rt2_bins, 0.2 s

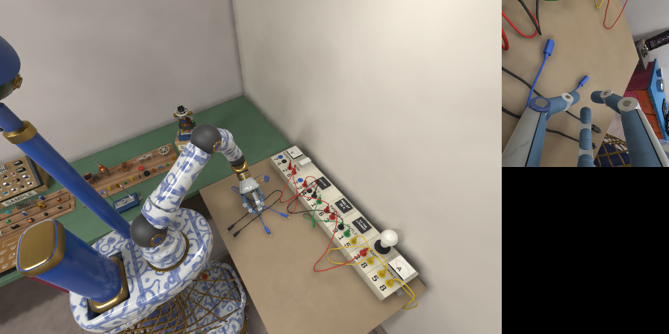R 450 27 79, -4 -75 -66, -88 -30 38, 21, tips 0 -19 146, 16 9 147, -16 10 147. Base. Camera 235 -506 1052, 24 60 -76, 88 -47 -10

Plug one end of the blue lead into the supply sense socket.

0 128 125 121 128 128 128 217 128 128 128 128 128 128 128 128 128 128 128 128
